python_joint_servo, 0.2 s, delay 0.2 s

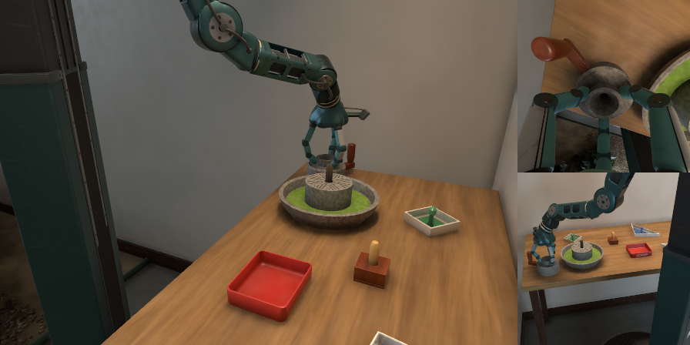R joints -12 17 58 32 -45 128, 497 133 65, -1 0 -100, -68 -74 0, 48, tips 0 -32 152, 29 17 152, -27 15 152. Torso joints 800. Base. Camera 161 -771 399, 15 92 -37, 99 -17 -1
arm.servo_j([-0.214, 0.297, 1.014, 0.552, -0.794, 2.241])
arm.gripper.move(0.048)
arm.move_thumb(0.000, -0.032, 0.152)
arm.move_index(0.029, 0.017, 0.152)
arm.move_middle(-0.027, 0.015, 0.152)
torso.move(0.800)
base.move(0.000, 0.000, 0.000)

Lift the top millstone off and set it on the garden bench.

arm.servo_j([-0.215, 0.301, 0.996, 0.554, -0.774, 2.237])
arm.gripper.move(0.051)
arm.move_thumb(0.000, -0.035, 0.152)
arm.move_index(0.030, 0.018, 0.152)
arm.move_middle(-0.027, 0.016, 0.153)
